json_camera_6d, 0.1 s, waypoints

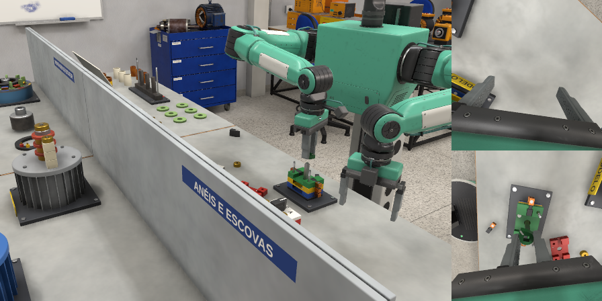R 233 5 1186, 0 92 40, -62 31 -72, 23. L 334 132 990, -1 92 40, 82 24 -52, 110. Base. Camera 622, 1 -91 -40
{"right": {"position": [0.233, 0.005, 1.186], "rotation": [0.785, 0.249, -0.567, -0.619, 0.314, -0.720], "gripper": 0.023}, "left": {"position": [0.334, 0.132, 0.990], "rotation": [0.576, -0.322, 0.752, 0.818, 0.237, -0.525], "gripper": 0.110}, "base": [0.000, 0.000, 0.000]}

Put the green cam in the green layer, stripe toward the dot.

{"right": {"position": [0.232, 0.009, 1.187], "rotation": [0.782, 0.256, -0.568, -0.623, 0.312, -0.717], "gripper": 0.000}, "left": {"position": [0.333, 0.132, 0.990], "rotation": [0.567, -0.323, 0.758, 0.824, 0.236, -0.516], "gripper": 0.110}, "base": [0.000, 0.000, 0.000]}
